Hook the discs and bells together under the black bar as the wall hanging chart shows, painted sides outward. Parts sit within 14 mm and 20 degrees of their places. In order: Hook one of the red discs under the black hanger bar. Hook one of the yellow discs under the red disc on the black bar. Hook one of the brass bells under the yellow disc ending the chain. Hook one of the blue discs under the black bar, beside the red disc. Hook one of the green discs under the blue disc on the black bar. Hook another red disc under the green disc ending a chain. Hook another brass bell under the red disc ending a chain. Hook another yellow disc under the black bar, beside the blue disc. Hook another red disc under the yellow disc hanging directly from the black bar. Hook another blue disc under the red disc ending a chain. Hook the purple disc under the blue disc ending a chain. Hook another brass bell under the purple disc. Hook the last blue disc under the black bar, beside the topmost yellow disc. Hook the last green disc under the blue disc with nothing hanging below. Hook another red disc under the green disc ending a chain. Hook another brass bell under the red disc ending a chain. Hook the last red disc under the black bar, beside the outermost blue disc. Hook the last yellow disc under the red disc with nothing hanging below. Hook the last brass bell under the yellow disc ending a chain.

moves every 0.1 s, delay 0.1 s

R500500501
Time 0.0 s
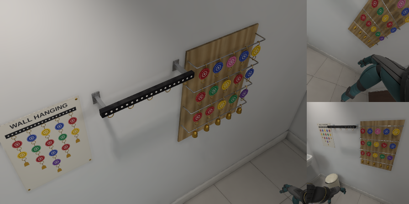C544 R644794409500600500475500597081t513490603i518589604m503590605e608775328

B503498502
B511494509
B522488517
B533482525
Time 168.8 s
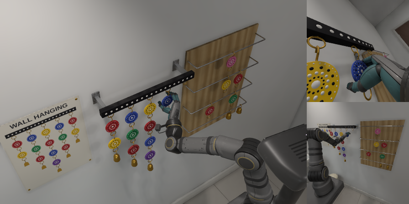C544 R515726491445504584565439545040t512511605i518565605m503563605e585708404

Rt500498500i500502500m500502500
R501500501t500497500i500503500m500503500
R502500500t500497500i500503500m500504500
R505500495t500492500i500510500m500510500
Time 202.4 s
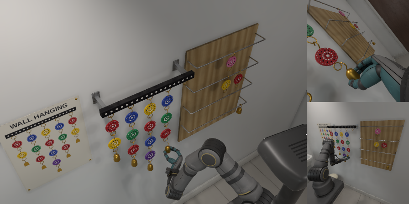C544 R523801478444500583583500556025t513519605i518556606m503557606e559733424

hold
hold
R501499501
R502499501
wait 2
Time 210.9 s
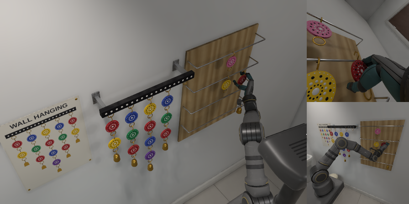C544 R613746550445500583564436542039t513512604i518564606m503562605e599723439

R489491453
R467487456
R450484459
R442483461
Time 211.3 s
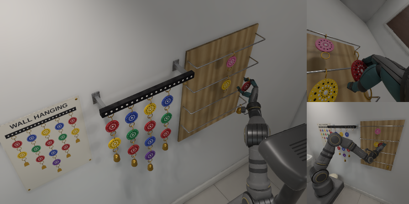C544 R611744537445500584564436542038t512513604i518564606m503562605e598715430

R440483461
R440483461
R440483461
R440482462
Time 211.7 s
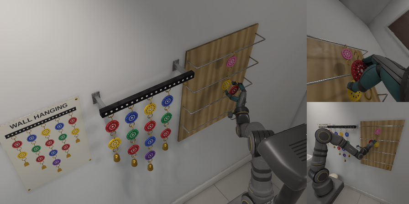C544 R592738523445500584564436542038t512513604i518564606m503562605e598707415

R440482462
R440483462
R440483462
R441483464
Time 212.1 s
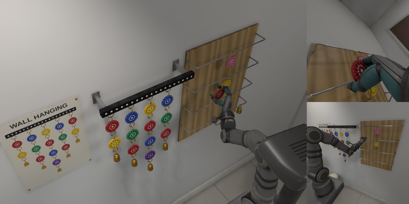C544 R570732508445500584564436542038t512513604i518564606m503561605e602704400

R443483468
R446485473
R453487480
R460489486
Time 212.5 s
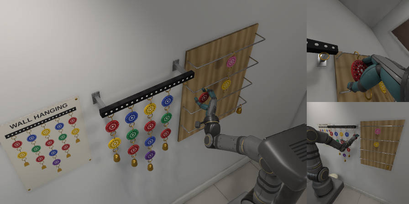C544 R553727498445500584564436542038t512513604i518564606m503561605e602704396

R471492491
R479494494500499500500
hold
hold
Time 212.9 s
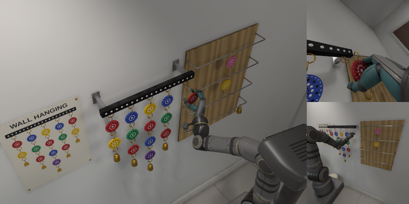C544 R541724494445500583564436542038t512513604i518564606m503561605e600704397

R499499501
hold
R500500501
hold
Rt502504500
hold
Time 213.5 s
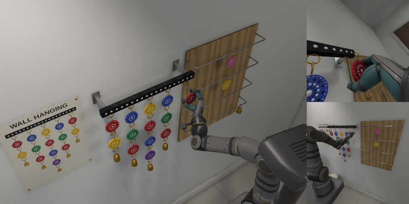C544 R540723493444500583564436542038t512513604i518564606m503561605e600704397

R501500502
hold
hold
hold
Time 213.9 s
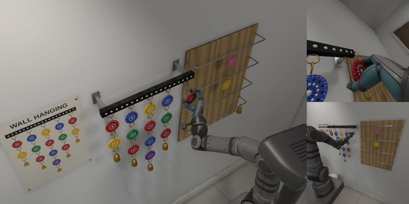C544 R541723494444500583564435542038t514513605i518564606m503561605e600704397

hold
R497499506499501500500
R494499511498501500500
R489499518498502500500
R487499522498502500500t499504500
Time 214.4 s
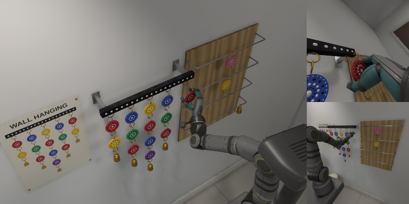C544 R539723496445501584564436543038t514513605i518564606m503561605e599704398

R487500522
R489500519
R492503514499500500500
R494506510
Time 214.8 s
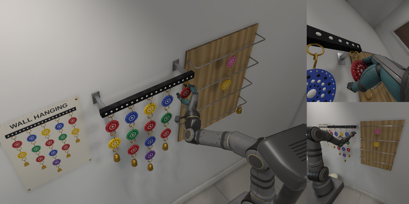C544 R535723503446502584565437542038t512512605i518564606m503561605e593705404

R497508506
R499508502
hold
R501503500
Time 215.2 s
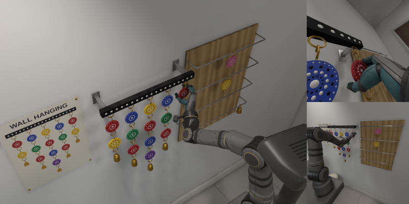C544 R534726504446502584565437543038t512512605i518564606m503561605e591706405

hold
hold
Rt501504500i499497500
R500501501t500501500i500499500
Rt500499500i500501500m500501500
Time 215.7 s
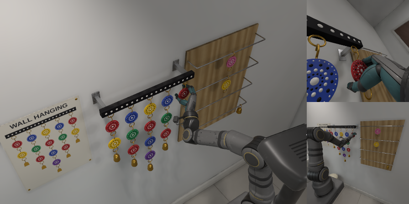C544 R534726504446502584565437543038t512512605i518564606m503561605e591706405

Rt500498500i500501500m500502500
Rt500498500i500501500m500503500
R501500500t500497500i500502500m500503500
R505500494t500494500i500506500m500507500
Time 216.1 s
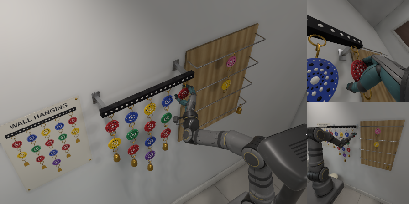C544 R534726504446502584565437543042t512510605i518566606m503563605e591706405

R511500487t500488500i500513500m500513500
R518499476t500486500i499515499m500516500
R525500471t500492500i499510500
R536504479
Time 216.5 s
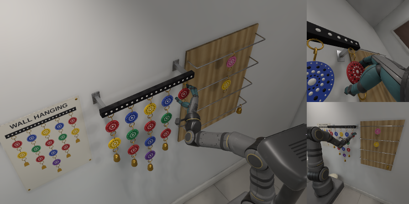C544 R538726499446502584565437543069t512497605i518580605m503578606e596704400

R545510494
R553517514500500500500i500499500
R556521527
R557523535
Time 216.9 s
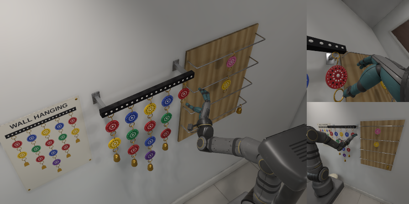C544 R550729496446502584564437543072t512497605i517582606m503581605e602704397

R558524537501500500500
R558524538
R558524538501499500500
R557524539
